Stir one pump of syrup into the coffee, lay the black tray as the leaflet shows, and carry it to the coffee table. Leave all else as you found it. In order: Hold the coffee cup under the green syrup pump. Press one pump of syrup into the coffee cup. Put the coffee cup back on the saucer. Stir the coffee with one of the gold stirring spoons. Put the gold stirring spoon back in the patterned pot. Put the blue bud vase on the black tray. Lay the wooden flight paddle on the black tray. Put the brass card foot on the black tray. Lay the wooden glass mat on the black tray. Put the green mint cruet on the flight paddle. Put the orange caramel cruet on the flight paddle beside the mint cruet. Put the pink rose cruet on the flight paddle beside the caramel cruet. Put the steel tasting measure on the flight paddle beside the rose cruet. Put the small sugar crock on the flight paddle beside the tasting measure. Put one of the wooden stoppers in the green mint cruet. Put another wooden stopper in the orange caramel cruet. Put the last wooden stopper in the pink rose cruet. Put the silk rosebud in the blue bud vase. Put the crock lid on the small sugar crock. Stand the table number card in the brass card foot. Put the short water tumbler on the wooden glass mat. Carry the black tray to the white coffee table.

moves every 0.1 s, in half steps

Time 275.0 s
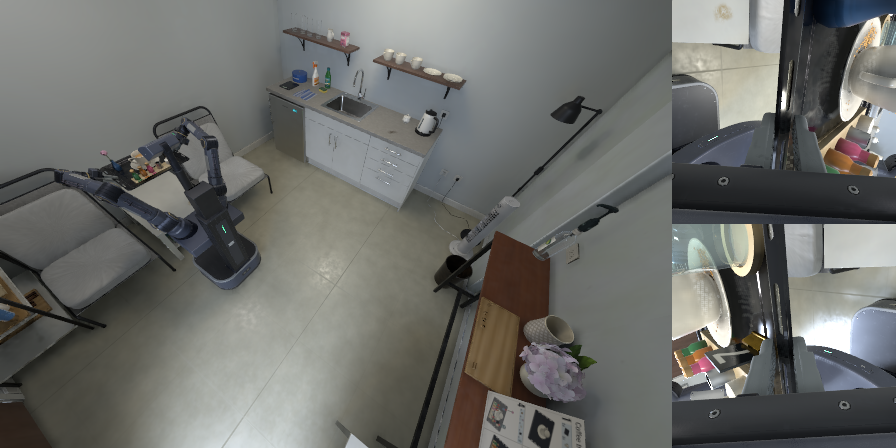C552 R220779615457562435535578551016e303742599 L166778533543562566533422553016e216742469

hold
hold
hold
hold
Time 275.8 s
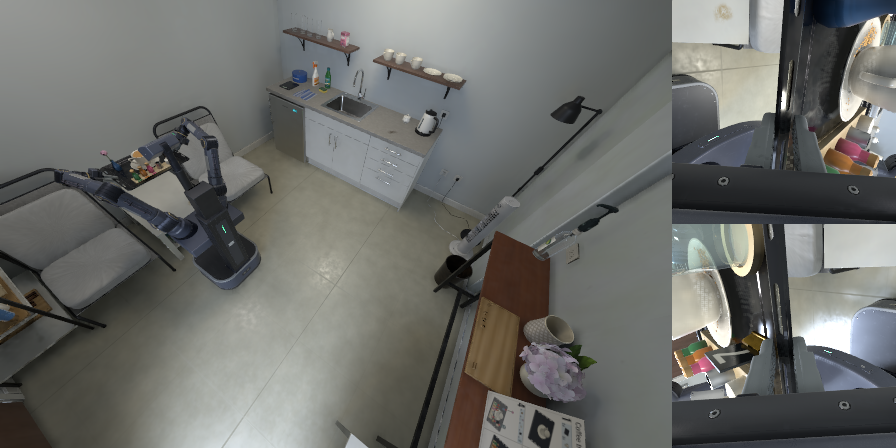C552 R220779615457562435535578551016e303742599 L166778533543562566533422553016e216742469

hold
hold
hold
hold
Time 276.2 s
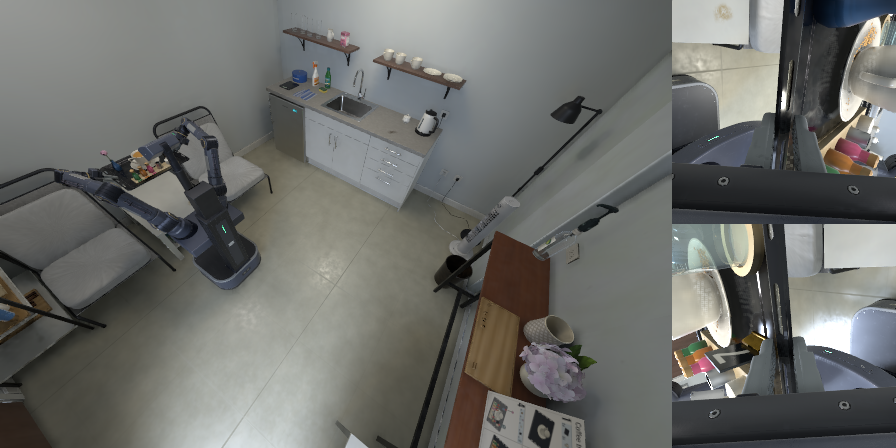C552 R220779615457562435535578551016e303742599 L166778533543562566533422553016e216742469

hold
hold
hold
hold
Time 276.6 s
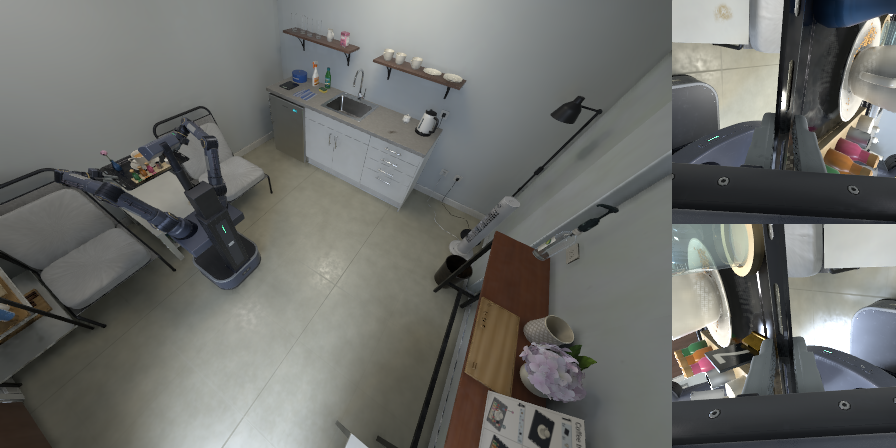C552 R220779615457562435535578551016e303742599 L166778533543562566533422553016e216742469

hold
hold
hold
hold
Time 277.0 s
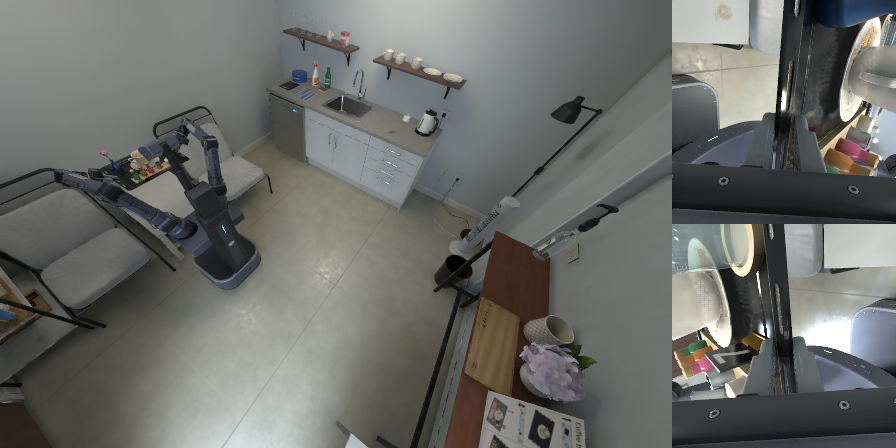C552 R220779615457562435535578551016e303742599 L166778533543562566533422553016e216742469

hold
hold
hold
B502499500
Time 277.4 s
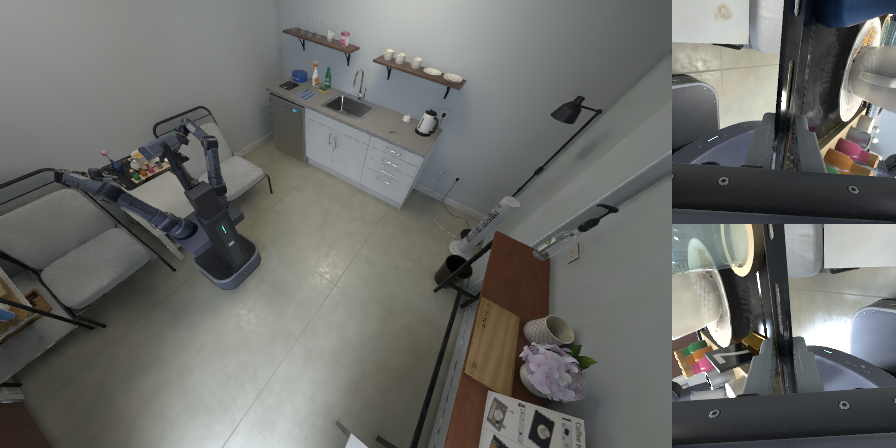C552 R220779615457562435535578551016e303742599 L166778533543562566533422553016e216742469

B512497502
B527493505
B537490506
B537490506
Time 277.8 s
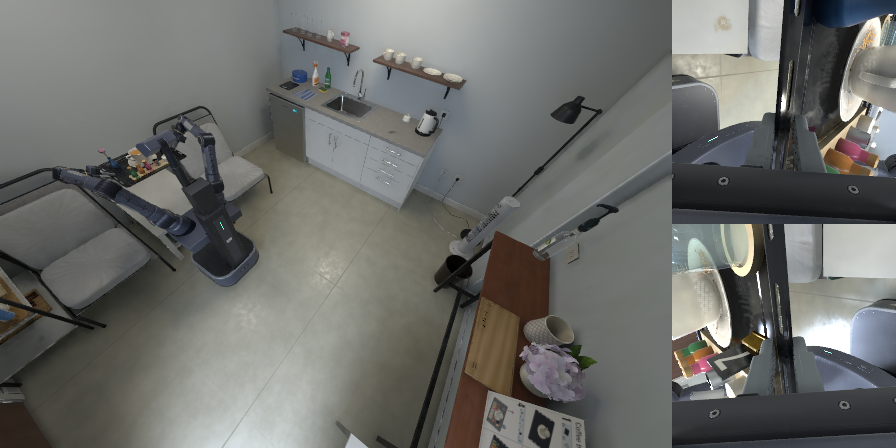C552 R210779623457562434535578552016e295742607 L157779541542562566532421553016e209742476

B527493504
hold
hold
hold
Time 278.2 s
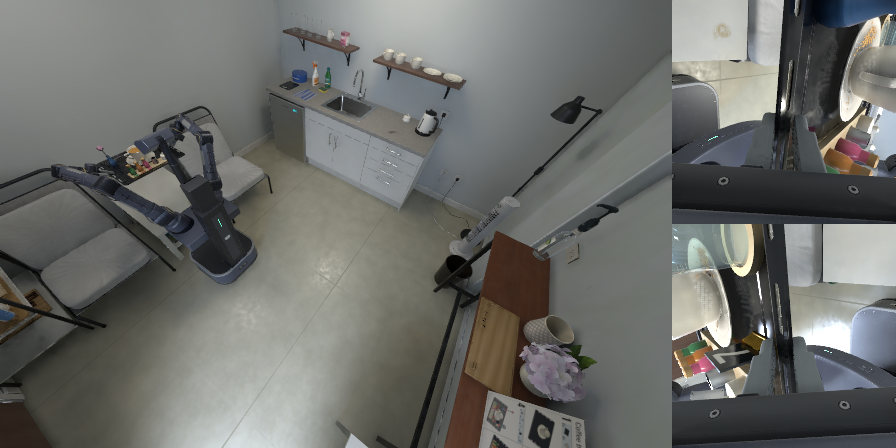C552 R207778625458562434534578552016e290742612 L155778543541562567532422553016e206741480

hold
hold
hold
hold
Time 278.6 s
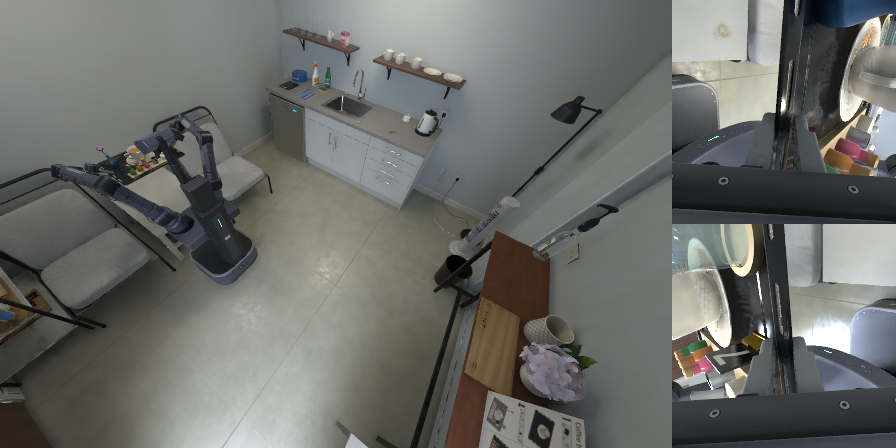C552 R207779626458562434534578552016e290742612 L154778543541562567532422553016e205742481

hold
hold
hold
hold
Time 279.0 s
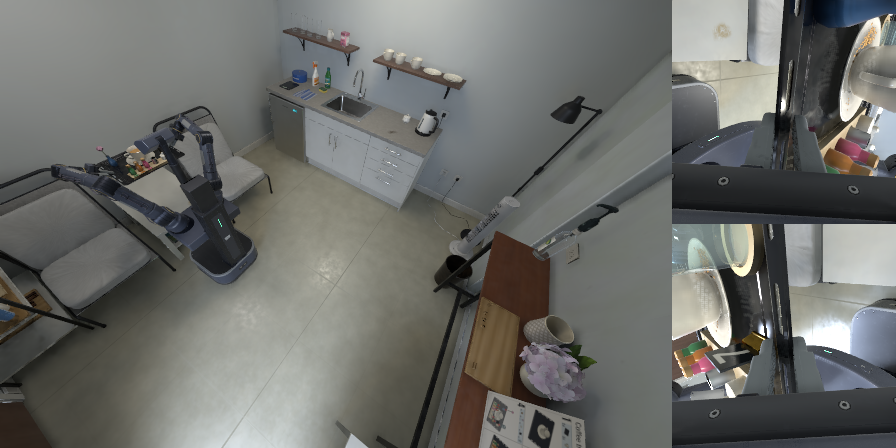C552 R207779626458562434534578552016e290742612 L154778543541562567532422553016e205742480

hold
hold
hold
hold
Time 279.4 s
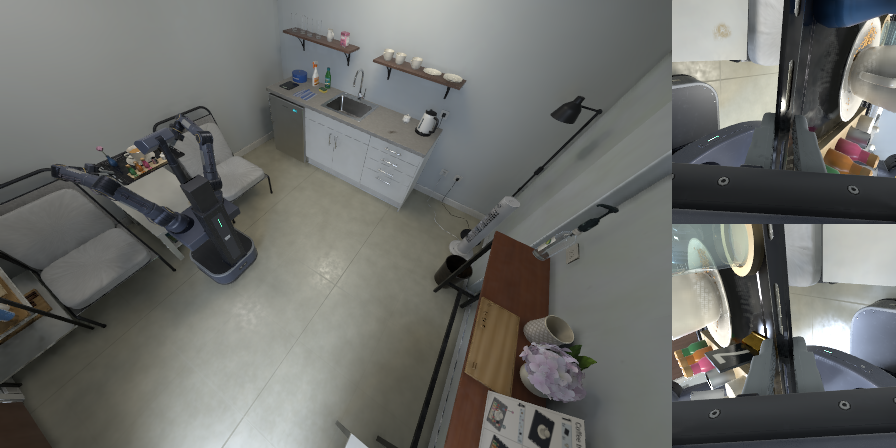C552 R207779626458562434534578552016e290742612 L154778543541562567532422553016e205742480

R496500493 L504500507
R493508494 L501510511
R488524497 L496526514
R484540500 L492542516
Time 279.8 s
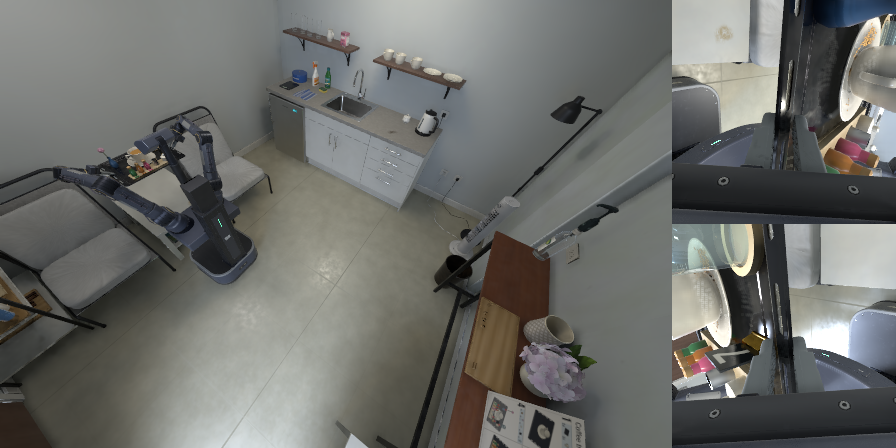C552 R205783627457562434534578552016e289743613 L153783544541562567532421553016e204742481

R476558504 L487560519
R473572508 L484572523
R471582509 L481582524
R473582509 L481584526
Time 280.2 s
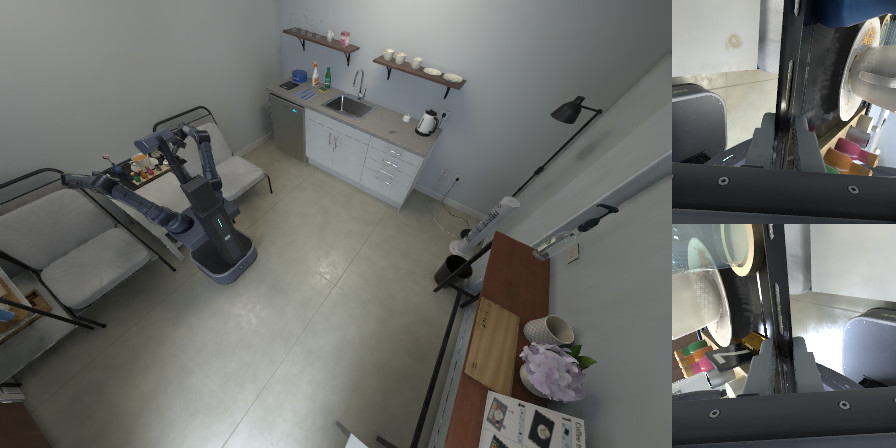C552 R200801631458562434534578552016e283745617 L147801548541562567532421553016e197744486

R473582508 L481584524
R473582508 L483582525
R473582508 L482584522
R473580508 L484584523
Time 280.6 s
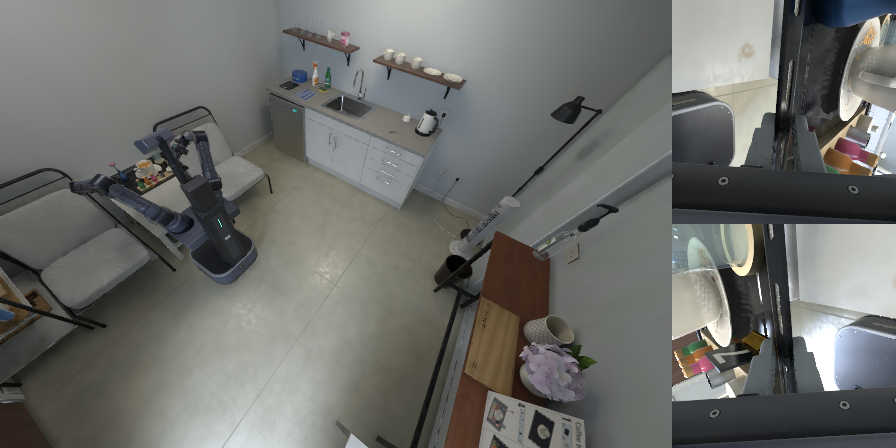C552 R194820635458562434534578552016e274751624 L142820552541562567532421553016e188750492

R474584506 L484586523
R476582506 L484584523e451540537
R476580506 L486582521
R476582506 L486584521
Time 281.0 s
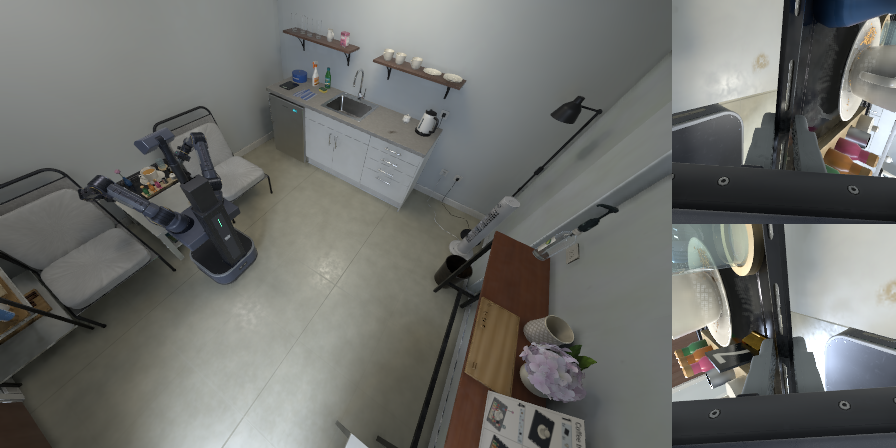C552 R189839638458562434534578552016e265759632 L137839555541562567532421553016e177758498

R476582504 L485584519
R478582505 L487582519
R478582505 L487582519
R479582503 L489584520
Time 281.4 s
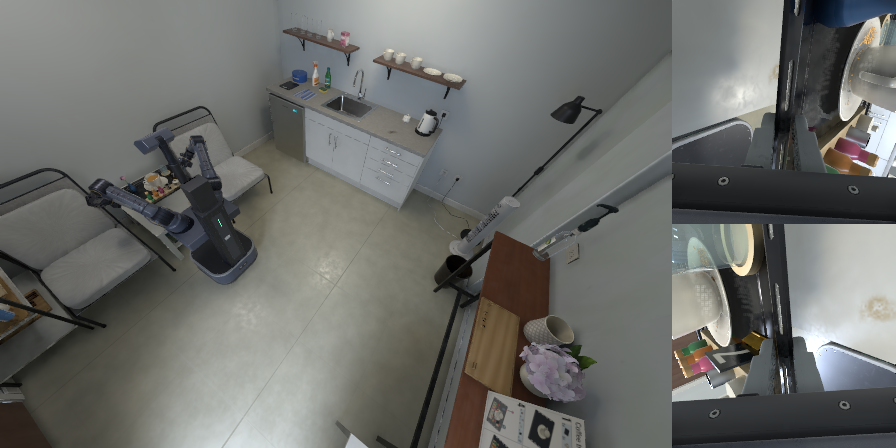C552 R185859641458562434534578552016e257771639 L133858558542562567532421553016e167769502

R479584503e457562522 L487586517
R481582503 L489584518
R481580503 L491582518e468570527
R481580501 L492582516
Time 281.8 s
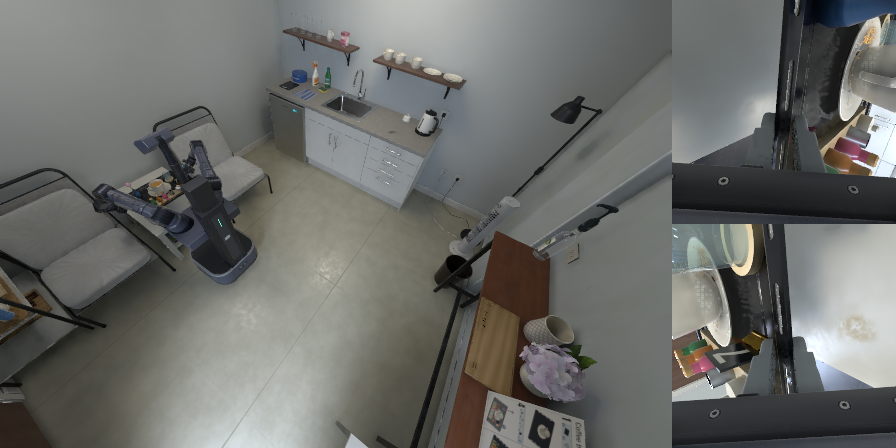C552 R181878644458562434534578552016e250785645 L129878561542562567532421553016e159784507

R484582500 L492582516
R484582500 L492584514
R484582500 L494584515
R486580498 L495582513
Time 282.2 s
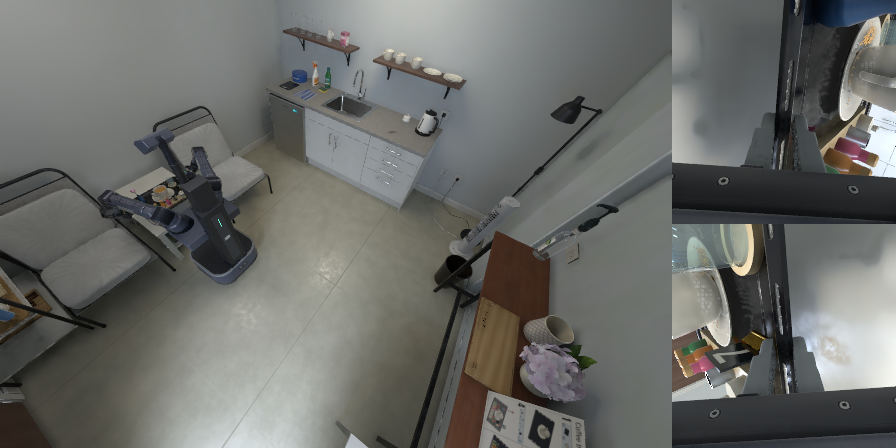C552 R178898646458562434534578552016e245802648 L126897563542562567532421553016e154801509

R488580497 L497582512
R489574495 L499576510
R491564496 L501566511
R493550494 L502552509
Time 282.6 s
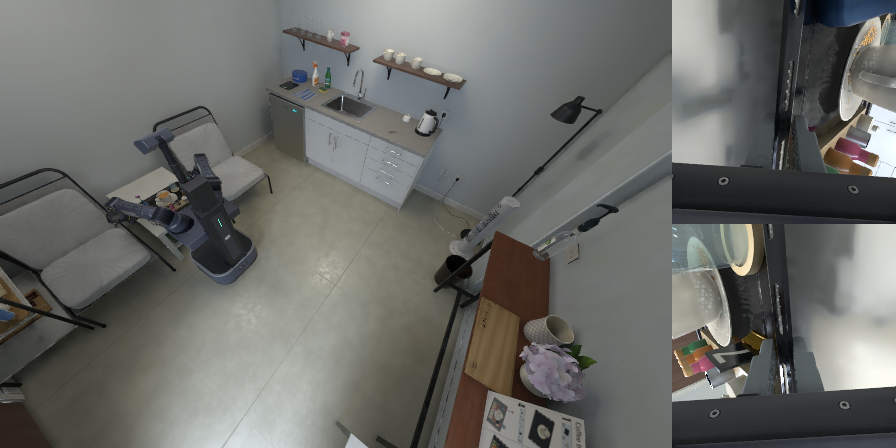C552 R177914647458562434534578552016e242819649 L124914564542562567532421553016e152818510

R496536493 L504536507
R496528491 L505528505
R496522491 L504524507
R498520493 L506524508
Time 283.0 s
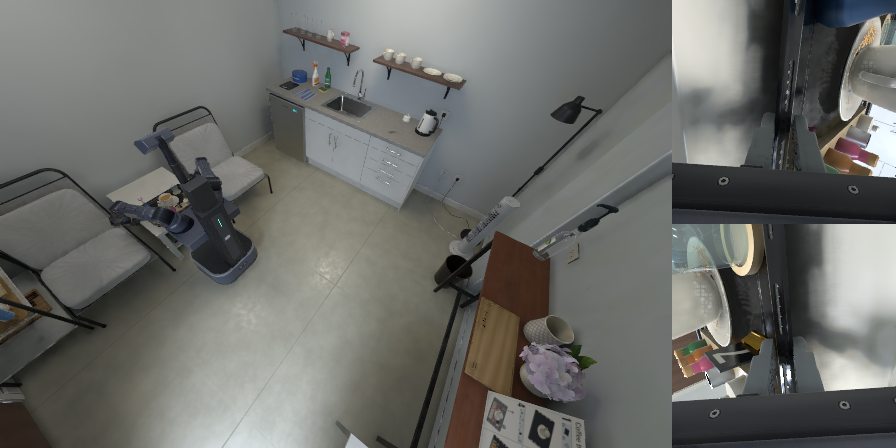C552 R177922647458562434534578552016e241828648 L124922564542562567533421553016e152828510

R498516493 L507516506
R500510494 L505510503
R500506494 L502506501
R501502498 L502504501
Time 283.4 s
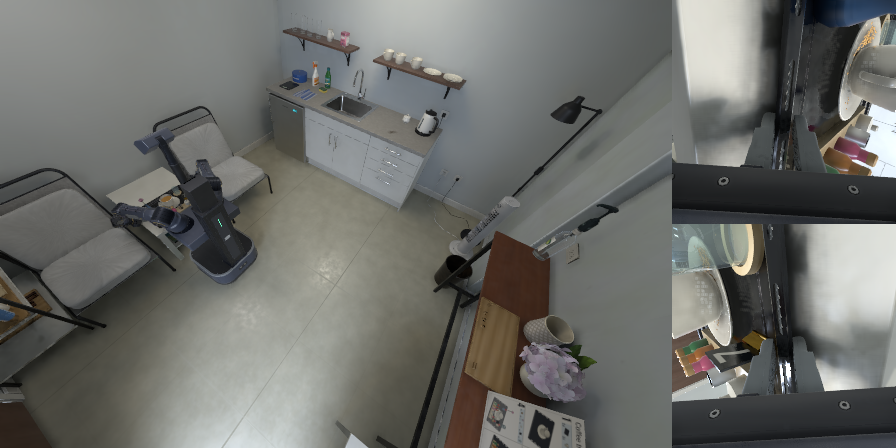C552 R177925647457562434533579552016e241833647 L124925564542561567533421552016e153832510

R501502498 L502502499
hold
hold
hold
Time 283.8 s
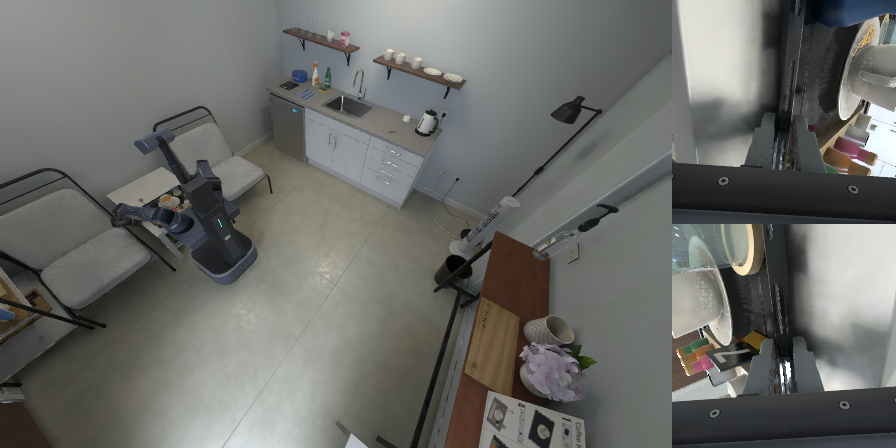C552 R177925647457561433533579551016e241834647 L124925564542561567533421552016e153834510

hold
hold
hold
hold
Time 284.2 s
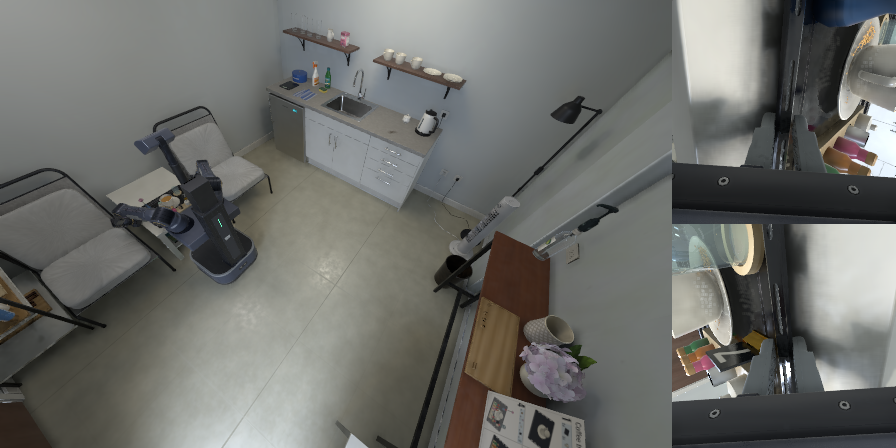C552 R177925647457561433533579551016e241834647 L124925564542561567533421551016e153834510

hold
hold
R504500501 L499502496
R507500506501502498512 L498500491498498499512
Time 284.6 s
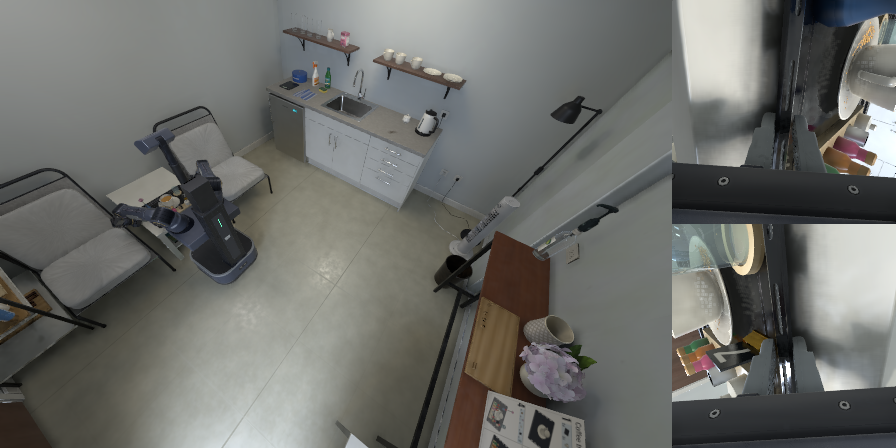C552 R177925647457561433533579551016e241834647 L124925564542560568532420551016e153834510

R508496508 L495496488
R511490513 L492490483e499492504
R514488516 L489484479e498488501
R515486514 L489480479
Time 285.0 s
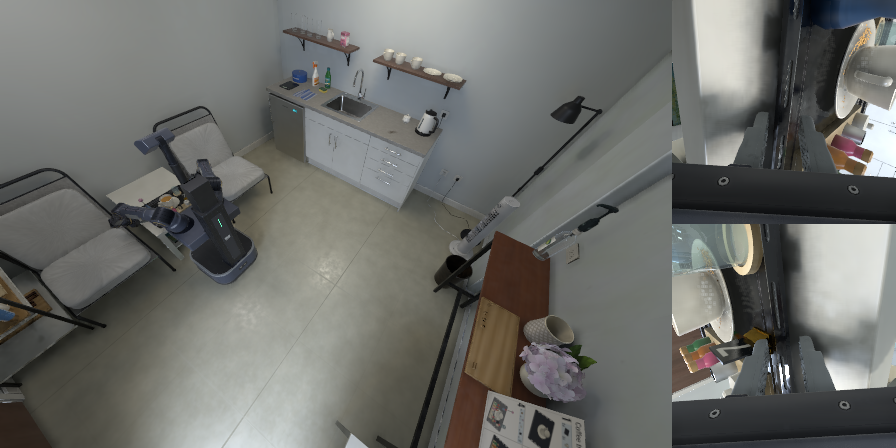C552 R178923649457561434534579551028e242832648 L122923562542561568532421552028e153832510

R515474520 L490474477
R522460526500500500512 L487460470498500499512
R529436522e513436512 L489436462
R538418514 L502416459
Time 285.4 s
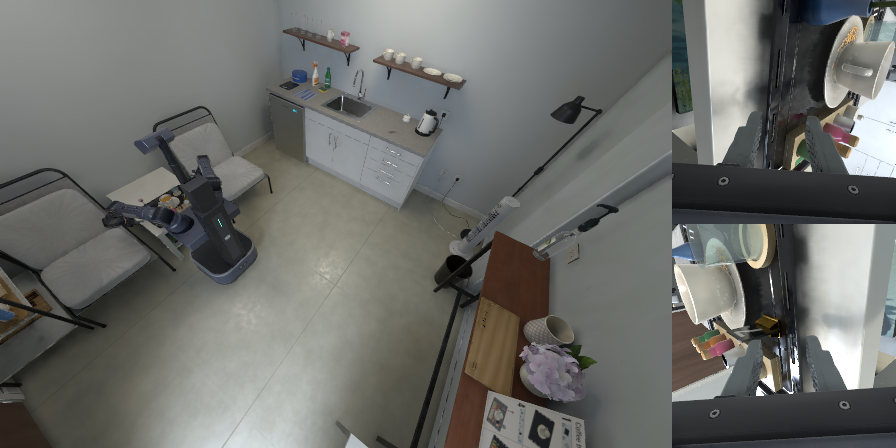C552 R183912654457561434534579551040e245824650 L120913555541561567532421553040e151824507

R549410500 L522410454
R564420485 L544420451500502500500
R575432466 L563434448
R580448455 L575446449
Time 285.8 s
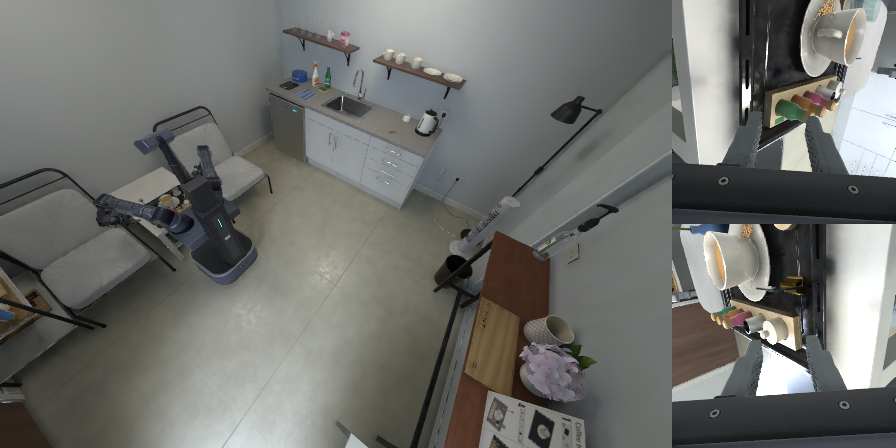C552 R197897650457561434534579551040e253801653 L130897545541562567532421553040e152801501

R567464457 L567464457
R547480471 L547480471e513462491
R525490484 L525492484
hold
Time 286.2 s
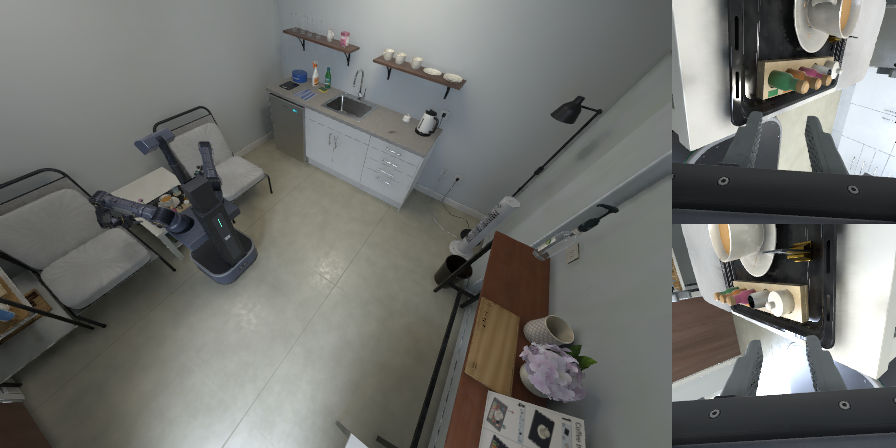C552 R205893645457561434534579551040e260791652 L138893539542561567532421552040e155790497

hold
R501500498
hold
hold
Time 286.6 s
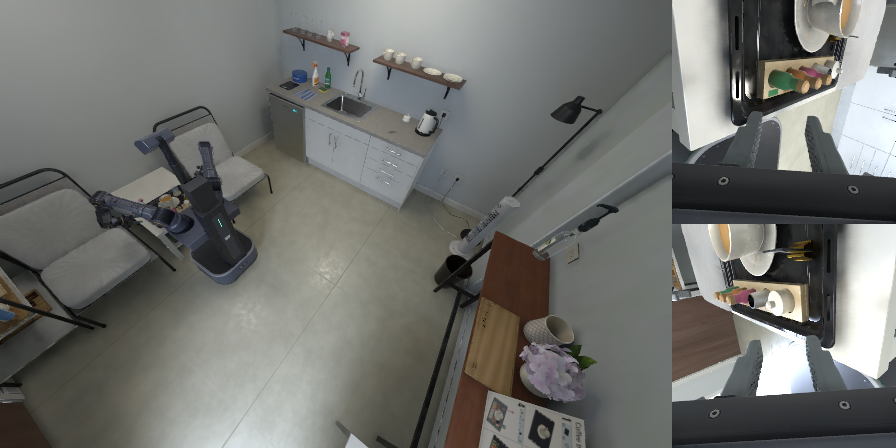C552 R205893644457561434534579551040e259791652 L138893539542561567532421552040e155791497

hold
hold
hold
hold
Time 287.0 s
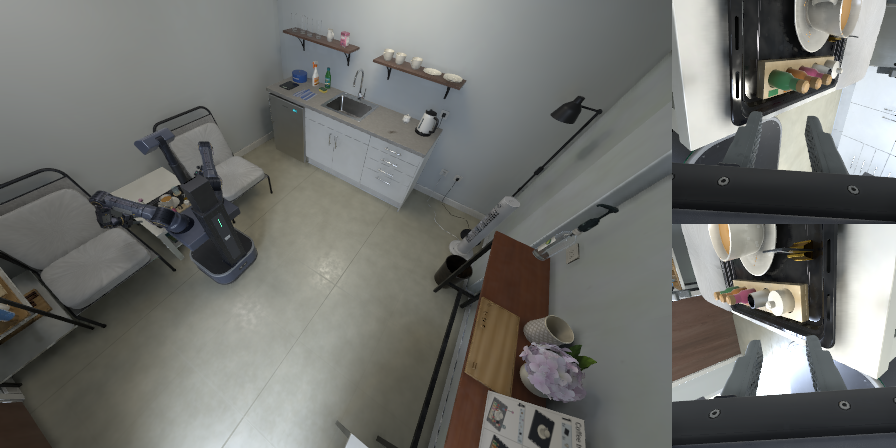C552 R205893644457561434534579551040e259791652 L138893539542561567532421552040e155791497

hold
hold
hold
hold
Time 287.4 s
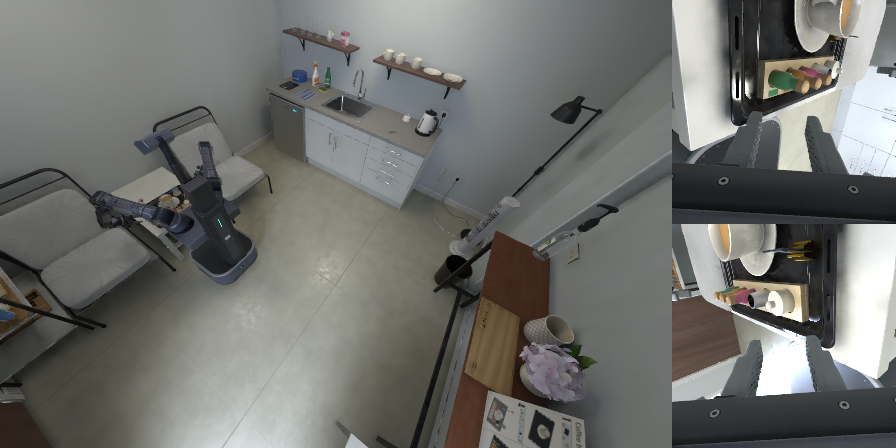C552 R205893644457561434534579551040e259791652 L138893539542561567532421552040e155791497

hold
hold
hold
hold
